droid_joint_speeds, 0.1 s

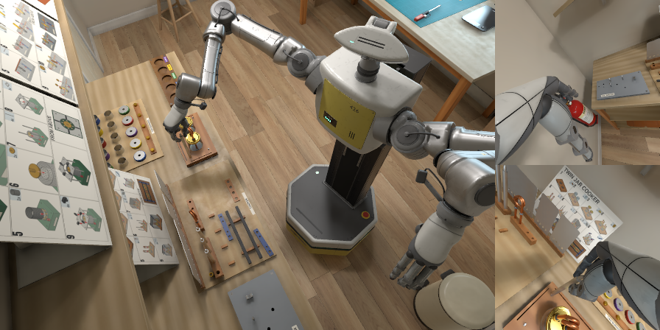R joints 53 97 -61 126 63 -51 55, 580 -428 1032, -2 -1 -100, 100 4 -2, 6, tips 16 36 135, 18 67 136, 7 49 67, -11 47 60. L joints 55 128 -26 134 106 -70 56, 424 439 1286, 0 0 -100, -97 -26 0, 104, tips 9 10 133, 25 -112 135, 6 -113 136, -11 -113 131. Torso joints 726. Base. Camera 795 396 2061, -27 -44 -85, -77 63 -8

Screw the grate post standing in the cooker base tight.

[0.19, -0.05, 0.08, -0.48, 1.86, 0.19, -2.83, 0.91, -0.003, -0.017, 0.000, 0.000, 0.000, 0.000, 0.000, -0.001, 0.020, 0.000, -0.002, 0.022, 0.00, 0.00, 0.00, 0.00, 0.00, 0.00, 0.00, 0.00, 0.000, 0.000, 0.000, 0.000, 0.000, 0.000, 0.000, 0.000, 0.000, 0.000, 0.000, 0.000, 0.000, 0.000, 0.000, 0.00]
